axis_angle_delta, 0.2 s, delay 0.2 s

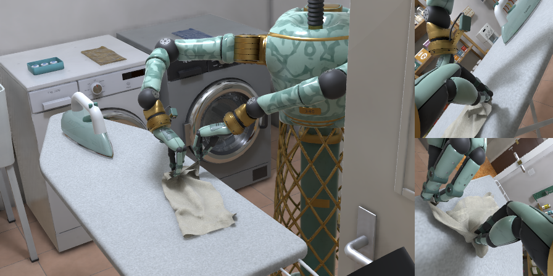R 385 -305 928, 14 1 -99, 54 84 9, 0, tips 9 32 105, 16 40 105, 2 45 107. L 295 -267 931, 11 -31 -94, -36 87 -33, 0, tips 9 -41 103, 16 -43 106, 4 -41 106. Camera 1613 223 1642, -85 -30 -42, -31 95 -6

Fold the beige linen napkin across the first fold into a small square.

right position: -0.5 -0.5 -1.3; rotation: -0.97 -0.23 0.00 0.2; thumb: 0.6 1.9 -0.7; index: 0.0 -1.1 -0.5; middle: 0.1 -0.8 -0.4
left position: -0.5 -0.4 -1.6; rotation: 0.64 0.19 -0.74 2.0; thumb: 0.5 -1.3 -0.5; index: 0.1 1.2 -0.5; middle: 0.0 0.8 -0.4
